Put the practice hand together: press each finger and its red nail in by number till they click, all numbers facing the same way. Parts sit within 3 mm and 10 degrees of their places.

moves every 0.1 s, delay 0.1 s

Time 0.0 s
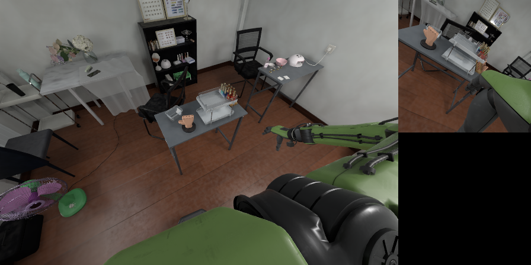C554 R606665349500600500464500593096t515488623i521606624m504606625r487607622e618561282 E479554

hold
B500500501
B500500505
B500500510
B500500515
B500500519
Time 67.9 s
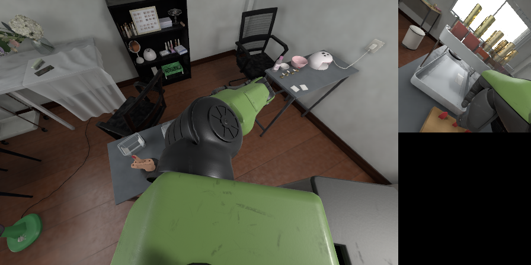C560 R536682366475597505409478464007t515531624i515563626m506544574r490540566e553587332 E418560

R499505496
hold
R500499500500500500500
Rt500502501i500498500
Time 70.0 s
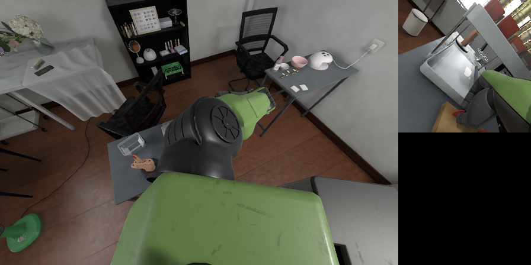C560 R534693363477596516408484465002t515534625i516560626m506544574r490540566e555592327 E418560

Ri500495499
Rt501508498i501493498m500500499r500500499
Rt501513496i502489496m500500497r500500497
Rt502517494i503486494
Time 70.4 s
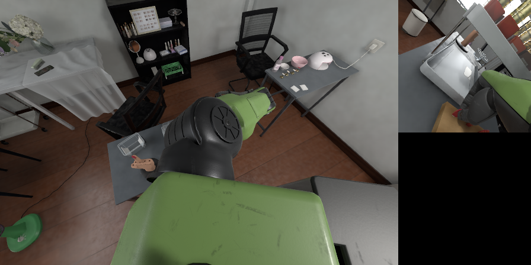C560 R534693363477596516408484465000t515540625i516554626m506544574r490540566e555592327 E418560

Rt502515494m500500497r500500497
Rt502515494i502486494m500500497r500500497
Ri501485494m500500497
Rm500500497r500500497
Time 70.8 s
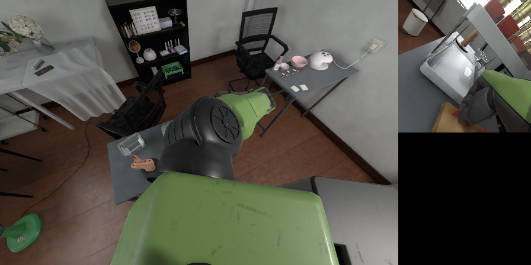C561 R534693363477596516408484465000t515542624i518554625m506544570r490540562e555592327 E418560

R500497500499499500500
R500492500498498501500m500500497r500501497
R503486503497498502500
R507481505496497502500
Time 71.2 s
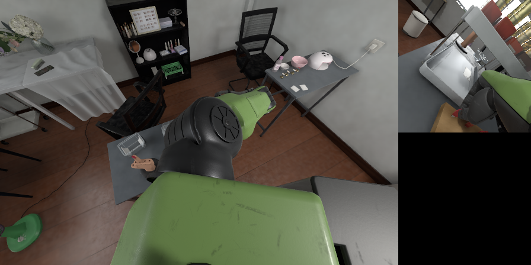C560 R534692363477596515408483464000t515542624i516554625m506544567r490541559e555591328 E418560

R508473510495496503500m500500497r500501498
R506463518494496505500
R502458525494497504500
R497459531496498501500
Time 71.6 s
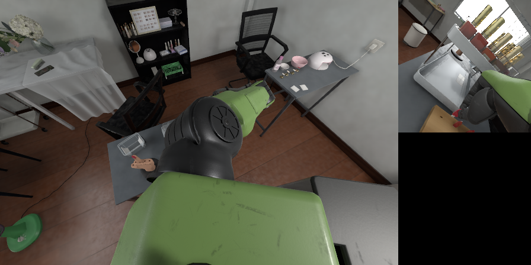C560 R537680367471596507411476461000t515542624i516554625m506544564r490542556e552589332 E418560

R493461535498499499500
R490463537500500497500
R489466537501501496500
R488467537502503496500
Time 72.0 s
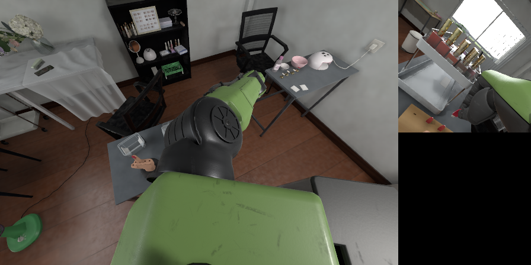C561 R535663382472596502411476461000t515542624i516554625m506544563r490542556e545584339 E418560

R487467537503504496500
R486467537505504496500
R487471533505504496500
R490477526504504497500
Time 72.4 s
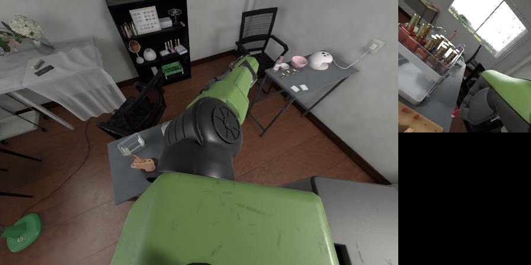C561 R530649398479597508408483464000t515542624i516554625m506544563r490542556e537579346 E418560

R494485517503503498500
R498493508
hold
hold
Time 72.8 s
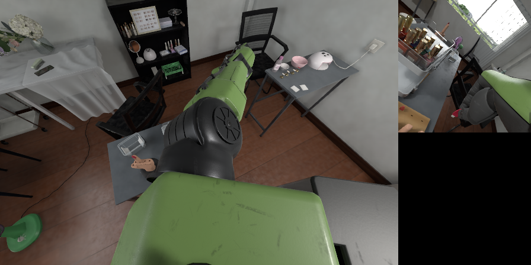C560 R527642406483598513406488467000t515542624i516554625m506544563r490542556e533576348 E418560

hold
R500502500500500500500
R500507500e500507500
R500514500e500515500
R500520500e500521500
